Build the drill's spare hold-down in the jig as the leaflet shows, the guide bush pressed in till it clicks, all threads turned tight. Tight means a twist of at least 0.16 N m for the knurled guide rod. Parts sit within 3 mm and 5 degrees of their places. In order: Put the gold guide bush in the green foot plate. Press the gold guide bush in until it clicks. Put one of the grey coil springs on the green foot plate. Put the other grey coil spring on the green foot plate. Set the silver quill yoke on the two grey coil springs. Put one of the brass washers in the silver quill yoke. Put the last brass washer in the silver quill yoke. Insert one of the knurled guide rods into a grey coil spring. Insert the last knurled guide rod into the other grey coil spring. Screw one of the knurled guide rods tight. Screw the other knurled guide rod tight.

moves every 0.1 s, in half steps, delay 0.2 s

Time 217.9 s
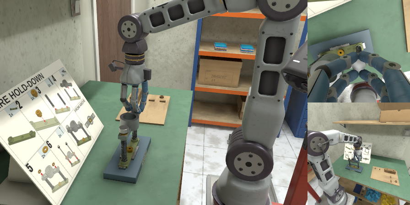C525 R489593443500600500542500591000t518492647i518507648m482507648r482492648e574505411

Rt500533476i500455461m500455461r500545462
R500502500500524500500
R500502500500570500500
R500502500500608500500
R500502500500624500500
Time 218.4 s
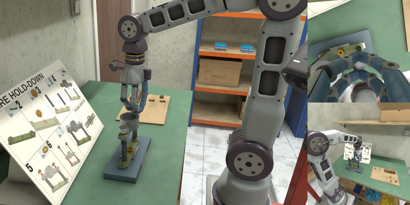C525 R489593443500600500547500589000t518495645i518504646m482505646r482496646e574505411

R500502500500626500500
R500502500500626500500
R500502500500598500500
R500502500500552500500
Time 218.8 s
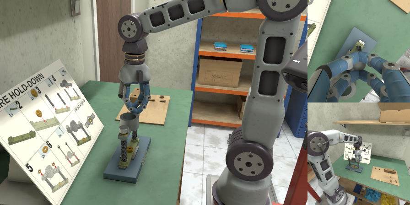C525 R489593443500600500596500529000t518496645i518504646m482505646r482496646e574505411

hold
hold
hold
Rt500528481i500459467m500459467r500540468
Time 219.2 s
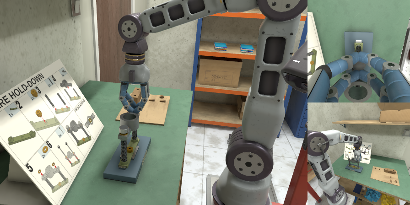C525 R489593443500600500599500485000t518496645i518504646m482505646r482496646e574505411

R500502500500500500500t500514491i500477484m500477484r500522485
Rt500496500i500502498m500501498r500498499
Rt500489502i500511501m500511501r500489501
hold
Rt500493501i500510502r500491502
Ri500505501m500504500
